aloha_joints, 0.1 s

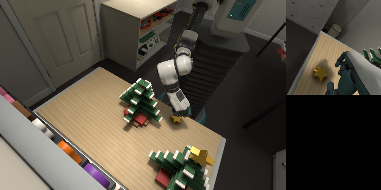R joints 38 5 76 37 -95 -53, 574 -176 92, -3 0 -100, 49 87 -1, 28, tips 17 18 107, 16 77 108, 6 44 74, -10 40 66, -21 39 59. Torso joints 363. Base. Camera 989 -284 637, -64 -10 -77, -28 95 11
[0.670, 0.091, 1.332, 0.643, -1.652, -0.931, 0.29, 0.017, 0.018, 0.107, 0.016, 0.077, 0.108, 0.006, 0.044, 0.074, -0.010, 0.040, 0.066, -0.021, 0.039, 0.059, 0.363, 0.000, 0.000, 0.000]

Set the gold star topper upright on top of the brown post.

[0.663, 0.072, 1.280, 0.643, -1.623, -1.051, 0.29, 0.017, 0.018, 0.107, 0.016, 0.077, 0.108, 0.006, 0.044, 0.074, -0.010, 0.040, 0.066, -0.021, 0.039, 0.059, 0.363, 0.000, 0.000, 0.000]
